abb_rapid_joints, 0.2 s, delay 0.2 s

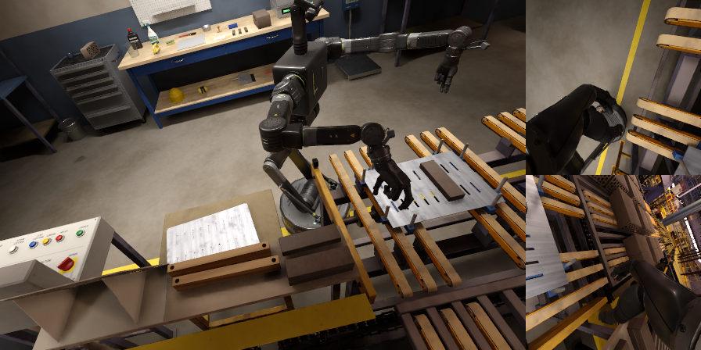R joints 115 74 -113 93 62 -69 37, 496 -532 344, -8 -25 -96, 95 -32 1, 74, tips 15 2 125, 24 91 125, 6 91 125, -10 40 66, -21 39 60. L joints 85 28 -66 49 76 -103 109, 605 235 311, -3 -65 -76, 2 -76 65, 28, tips 15 -26 124, 24 -68 125, 6 -68 125, -10 -40 66, -21 -39 59. Torso joints 379. Base. Camera 504 -1137 1065, -44 55 -70, 87 46 -18
T_ROB_R: MoveAbsJ [115.3,74.1,-113.1,92.8,62.4,-69.0,36.9], vmax, fine, tool0;
T_ROB_R: g_MoveTo 73.6;
T_ROB_R: Set_thumb [14.7,2.3,124.6];
T_ROB_R: Set_index [24.0,90.9,125.5];
T_ROB_R: Set_middle [6.3,91.0,125.4];
T_ROB_R: Set_ring [-10.0,40.3,66.0];
T_ROB_R: Set_little [-20.9,38.8,59.7];
T_ROB_L: MoveAbsJ [84.6,27.5,-66.4,48.8,76.2,-103.1,108.8], vmax, fine, tool0;
T_ROB_L: g_MoveTo 27.7;
T_ROB_L: Set_thumb [14.6,-25.5,124.3];
T_ROB_L: Set_index [23.8,-68.2,125.2];
T_ROB_L: Set_middle [6.2,-68.2,125.2];
T_ROB_L: Set_ring [-9.9,-40.2,66.0];
T_ROB_L: Set_little [-21.2,-39.4,59.1];
Set_torso [379.3];
Set_base [0.0,0.0,0.0];

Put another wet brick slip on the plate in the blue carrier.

T_ROB_R: MoveAbsJ [116.9,80.9,-108.8,81.6,58.2,-78.7,37.7], vmax, fine, tool0;
T_ROB_R: g_MoveTo 73.7;
T_ROB_R: Set_thumb [14.8,2.4,124.6];
T_ROB_R: Set_index [24.0,91.5,125.4];
T_ROB_R: Set_middle [6.3,91.6,125.4];
T_ROB_R: Set_ring [-10.0,40.4,65.7];
T_ROB_R: Set_little [-20.8,39.3,59.5];
T_ROB_L: MoveAbsJ [84.6,27.5,-66.4,48.6,76.1,-103.1,108.7], vmax, fine, tool0;
T_ROB_L: g_MoveTo 28.0;
T_ROB_L: Set_thumb [14.8,-25.6,124.3];
T_ROB_L: Set_index [23.5,-69.0,125.2];
T_ROB_L: Set_middle [6.2,-67.5,125.2];
T_ROB_L: Set_ring [-10.0,-40.2,65.6];
T_ROB_L: Set_little [-20.9,-39.5,59.1];
Set_base [0.2,0.1,0.0];
